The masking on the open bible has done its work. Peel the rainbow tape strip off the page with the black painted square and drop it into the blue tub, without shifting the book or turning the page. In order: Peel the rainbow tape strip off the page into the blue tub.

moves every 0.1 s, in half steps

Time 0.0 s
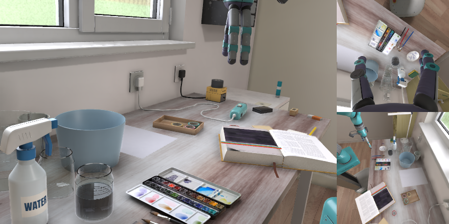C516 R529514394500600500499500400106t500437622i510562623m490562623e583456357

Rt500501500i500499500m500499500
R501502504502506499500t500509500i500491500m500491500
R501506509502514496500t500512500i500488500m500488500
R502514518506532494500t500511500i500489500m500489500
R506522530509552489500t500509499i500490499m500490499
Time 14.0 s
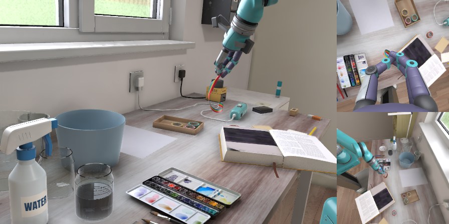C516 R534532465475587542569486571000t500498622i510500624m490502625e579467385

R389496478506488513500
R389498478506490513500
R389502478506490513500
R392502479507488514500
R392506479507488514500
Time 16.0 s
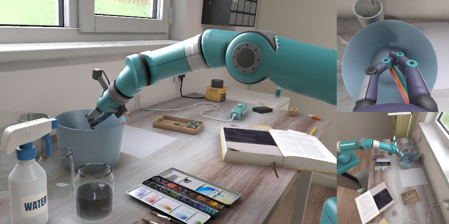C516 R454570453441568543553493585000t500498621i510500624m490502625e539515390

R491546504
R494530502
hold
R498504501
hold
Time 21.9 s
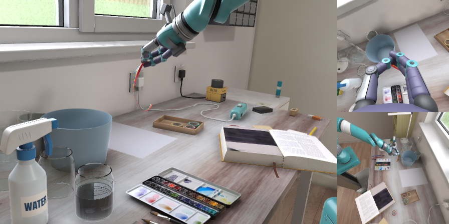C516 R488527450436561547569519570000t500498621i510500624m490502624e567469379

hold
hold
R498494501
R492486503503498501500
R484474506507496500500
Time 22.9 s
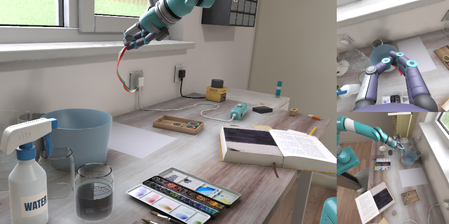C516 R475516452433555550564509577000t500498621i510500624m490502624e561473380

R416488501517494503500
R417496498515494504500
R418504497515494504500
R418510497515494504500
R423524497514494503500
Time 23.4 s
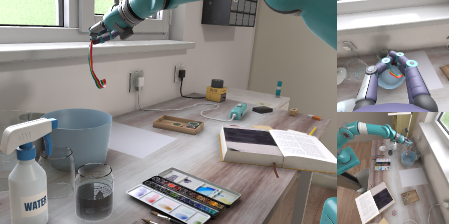C516 R454515452429547553559500580000t500498621i510500624m490502624e547488383

R430538496513494501500
R450558497509496499500
R469574497503496498500
R486584497501498497500
R494586499499498496500
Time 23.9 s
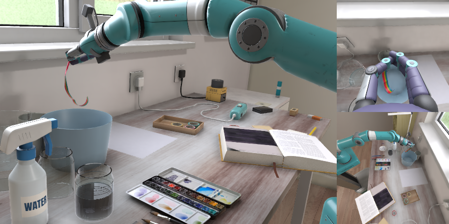C516 R442531451428545553556494582000t500498621i510500624m490502624e539506385

R499588498497500495500
R500586500497500495500
R502582499497500495500
R503578498497500495500
R503574498497500495500
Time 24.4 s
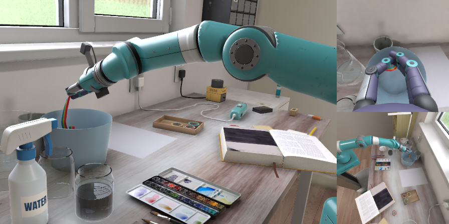C516 R442552450430549551556494583000t500498621i510500624m490502624e537514386

R502570499498500497500
R503564501498500497500
R503554501
R503538501499500498500
R502524499
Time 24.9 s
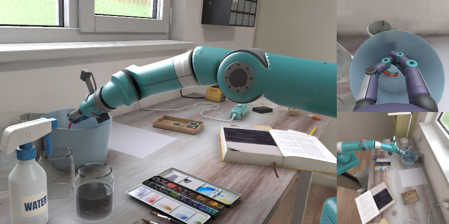C516 R443567450431552550556494583000t500498621i510499624m490501624e536523387

R500512500
hold
hold
hold
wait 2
R499496498488508508500t500507496i500494496m500492495
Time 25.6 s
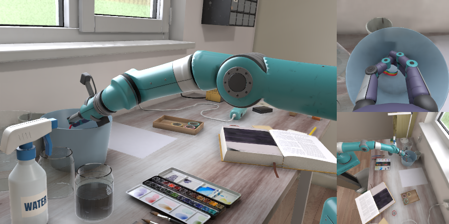C516 R443569450431552550556494583000t500498621i510499624m490501624e536524387

R497492495477516516500t500497499i500504499m500502498
R496488493471522522500t500487501i500514500m500513499
R494486492468524524500t500484501i500518500m500515499
R496486491466526525500t500481502m500518500
R495484489466526525500t500490500m500511500
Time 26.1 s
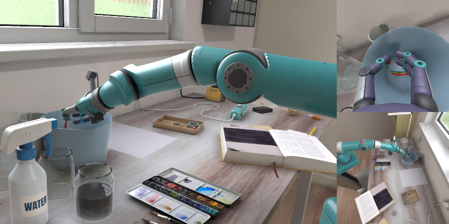C516 R442566448431552550568524569016t500484622i510515623m490514623e536522386

R495480486468526524500t500496500m500505500
R496476483468526524500
R497466478468524521500t500501500
R499456474472520519500
R507446474478514510500
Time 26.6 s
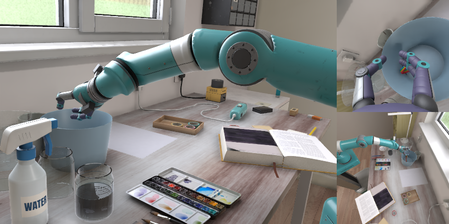C516 R441559444431552550572554543025t500480622i510519623m490519623e535513383

R513440477485508503500
R520438479489504498500
R522442483492502496500
R518454488494502494500
R512470492497500495500
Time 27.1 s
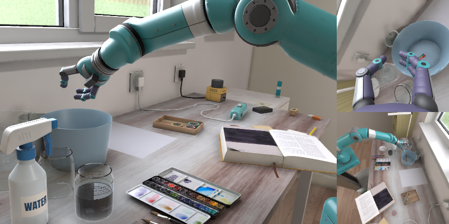C516 R446544439434557548575557534024t500480622i510519623m490519623e539498380

R505486497
hold
hold
hold
hold
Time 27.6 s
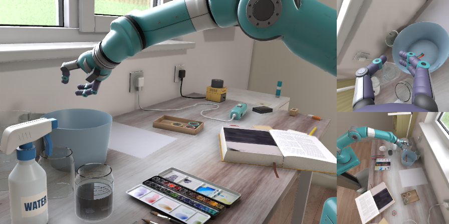C516 R446543439434559548575556534024t500480622i510519623m490519623e540496380

hold
hold
hold
hold
hold
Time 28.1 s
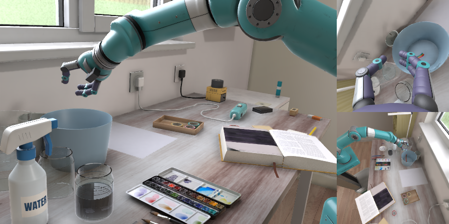C516 R446543439434558548575556534024t500480622i510519623m490519623e540496380

done
